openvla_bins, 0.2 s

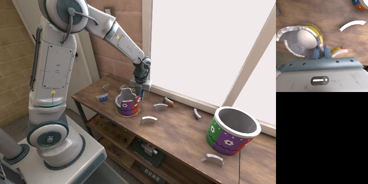R 11 34 729, -4 79 61, 94 24 -25, 13. Camera 579, -2 -80 -60

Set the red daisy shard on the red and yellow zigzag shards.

124 128 130 128 127 127 1
